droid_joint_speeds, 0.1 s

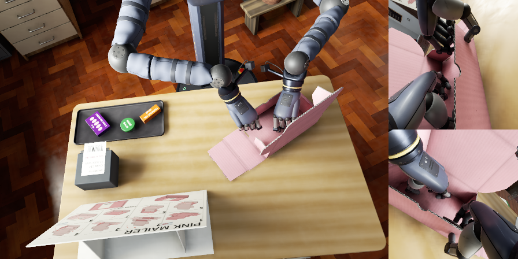R joints 69 34 -84 97 49 -56 54, 575 -52 29, -5 13 -99, 94 33 0, 13, tips 17 27 106, 18 65 107, 6 44 72, -10 40 63, -21 39 57. L joints 51 27 -63 91 37 -61 6, 605 68 0, 20 17 -97, -69 72 -1, 28, tips 16 -17 107, 16 -77 107, 6 -43 75, -10 -40 66, -22 -39 59. Torso joints 705. Camera 1003 -280 943, -45 4 -89, 28 95 -10

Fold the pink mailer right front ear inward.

[0.00, -0.04, 0.00, 0.03, -0.04, -0.08, 0.07, 0.90, 0.002, 0.018, -0.012, 0.007, -0.022, -0.015, 0.000, 0.000, 0.000, 0.000, 0.000, 0.000, 0.000, 0.000, 0.000, 0.00, 0.01, 0.00, 0.00, 0.01, 0.01, 0.00, 0.62, 0.000, 0.000, 0.000, 0.000, 0.000, 0.000, 0.000, 0.000, 0.000, 0.000, 0.000, 0.000, 0.000, 0.000, 0.000, 0.000]
